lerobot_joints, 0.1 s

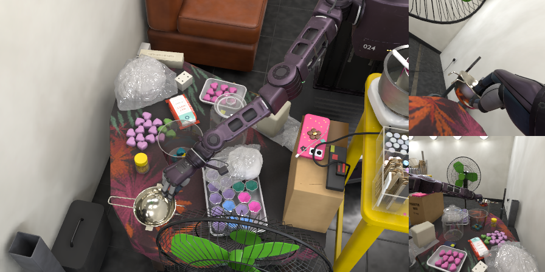R joints 79 15 112 32 -36 -11 -68, 686 -531 517, 39 -30 -87, 69 -53 50, 0, tips 12 31 105, 20 44 105, 5 43 106, -9 35 48, -18 34 44. Torso joints 259. Camera 1277 -303 1719, -56 -12 -82, -22 98 0
{"j1.pos": 79.0, "j2.pos": 15.5, "j3.pos": 111.5, "j4.pos": 32.0, "j5.pos": -36.1, "j6.pos": -10.6, "j7.pos": -68.0, "grip.pos": 0, "thumb_x.pos": 12.2, "thumb_y.pos": 30.7, "thumb_z.pos": 104.6, "index_x.pos": 20.5, "index_y.pos": 43.5, "index_z.pos": 105.4, "middle_x.pos": 4.5, "middle_y.pos": 42.8, "middle_z.pos": 106.0, "ring_x.pos": -8.6, "ring_y.pos": 35.2, "ring_z.pos": 48.1, "little_x.pos": -17.9, "little_y.pos": 34.3, "little_z.pos": 43.7, "t1.pos": 259.1}

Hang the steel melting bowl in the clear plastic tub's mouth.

{"j1.pos": 77.3, "j2.pos": 16.8, "j3.pos": 111.6, "j4.pos": 28.6, "j5.pos": -37.2, "j6.pos": -8.9, "j7.pos": -66.0, "grip.pos": 0, "thumb_x.pos": 12.7, "thumb_y.pos": 38.8, "thumb_z.pos": 102.3, "index_x.pos": 18.8, "index_y.pos": 39.9, "index_z.pos": 104.1, "middle_x.pos": 4.4, "middle_y.pos": 37.5, "middle_z.pos": 103.2, "ring_x.pos": -9.0, "ring_y.pos": 35.5, "ring_z.pos": 47.7, "little_x.pos": -17.6, "little_y.pos": 34.4, "little_z.pos": 43.7, "t1.pos": 285.1}
